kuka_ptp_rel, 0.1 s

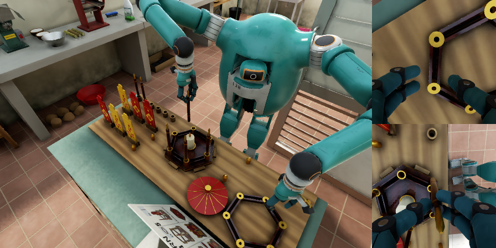R joints 122 74 -105 125 -68 72 77, 352 -191 229, -7 1 -100, -98 16 7, 5, tips 0 -11 146, 12 11 147, -12 11 147. L joints 84 60 -82 79 -87 75 -3, 542 283 84, -1 0 -100, 77 -63 -1, 36, tips 0 27 145, 12 -26 147, -12 -26 147. Torso joints 475. Base. Camera 960 189 776, -60 -39 -70, -52 85 -2

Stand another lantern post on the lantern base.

R: PTP_REL {A1 0.51, A2 -4.33, A3 0.21, A4 -2.08, A5 0.87, A6 -0.94, A7 1.90}
R: GRIP(2.0)
L: PTP_REL {A1 -0.10, A2 -0.08, A3 -0.03, A4 -0.11, A5 0.01, A6 -0.05, A7 -0.07}
L: GRIP(35.8)
